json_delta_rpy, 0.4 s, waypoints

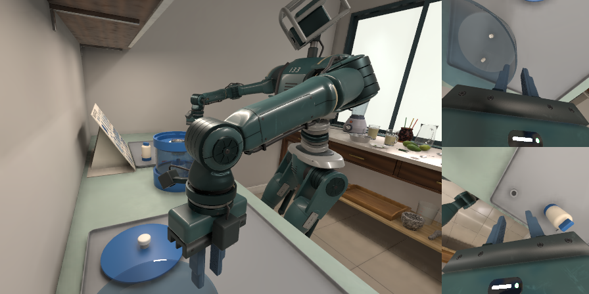R 478 -271 111, 0 0 -100, 94 -35 0, 42. L 473 617 125, 0 0 -100, -82 -58 0, 25. Base. Camera 500 881 407, -13 -95 -28, -99 12 6

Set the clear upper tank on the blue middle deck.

{"left": {"position": {"x": 0.2, "y": -0.1, "z": -34.2}, "rotation": {"roll": 0.0, "pitch": -0.1, "yaw": 0.1}}, "base": {"forward": 0.1, "left": 0.0, "turn_left": 0.0}}
